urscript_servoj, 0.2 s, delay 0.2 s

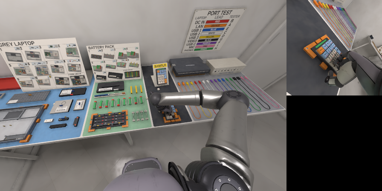R joints 94 49 63 116 -108 -97 161, 413 -195 30, 1 11 -99, -4 -99 -11, 15, tips 14 20 90, 14 60 94, 6 36 62, -8 34 55. Torso joints 755. Base. Head -8 52. Camera 125 -12 620, 61 -8 -79, -14 -99 0
servoj([1.6477, 0.8627, 1.1073, 2.0216, -1.8914, -1.6883, 2.8115])
rq_move(207)
set_thumb([0.014, 0.020, 0.090])
set_index([0.014, 0.060, 0.094])
set_middle([0.006, 0.036, 0.062])
set_ring([-0.008, 0.034, 0.055])
set_torso([0.755])
set_base([0.000, 0.000, 0.0000])
set_head([-0.1398, 0.9088])

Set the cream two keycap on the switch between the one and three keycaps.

servoj([1.6924, 0.7578, 1.0768, 2.0043, -1.9530, -1.7478, 2.6975])
rq_move(205)
set_index([0.014, 0.060, 0.093])
set_ring([-0.008, 0.034, 0.054])
set_base([0.000, 0.000, -0.0007])
